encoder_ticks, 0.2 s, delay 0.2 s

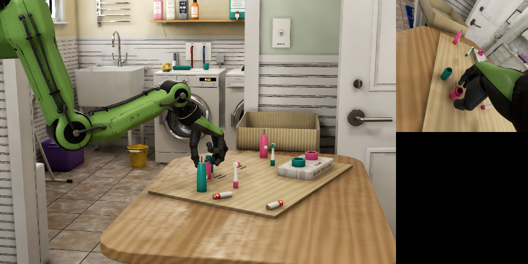R joints 12 -1 97 -72 -1, 549 -147 919, 0 0 -100, 100 2 0, 39, tips 15 20 124, 24 74 125, 6 74 125, -10 40 66. Torso joints 833. Base. Camera -193 -1443 1292, 47 86 -19, 87 -48 -1
2182,2038,3156,1226,2034,39,15,20,124,24,74,125,6,74,125,-10,40,66,833,0,0,2048

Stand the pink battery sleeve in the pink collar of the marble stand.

2178,2033,3134,1252,2028,39,15,20,124,24,73,125,6,73,125,-10,40,66,833,0,0,2048
